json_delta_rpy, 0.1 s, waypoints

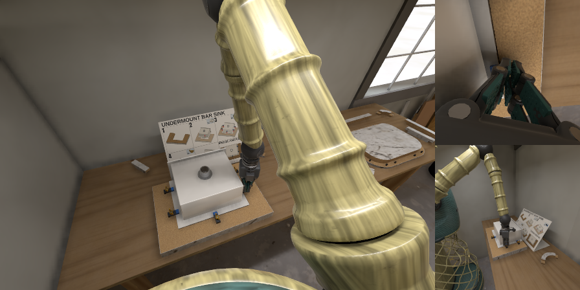R 569 -315 919, 0 0 -100, -38 -92 0, 4. Base. Head -19 41. Camera 130 -27 1610, 71 -24 -66, -32 -95 0

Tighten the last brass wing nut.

{"arm": {"position": {"x": -0.2, "y": -0.6, "z": -0.1}, "rotation": {"roll": 0.0, "pitch": -0.1, "yaw": -0.7}, "grip": 0.01}, "base": {"forward": -0.1, "left": 0.0, "turn_left": 0.0}, "head": {"pan": 0.5, "tilt": 0.5}}
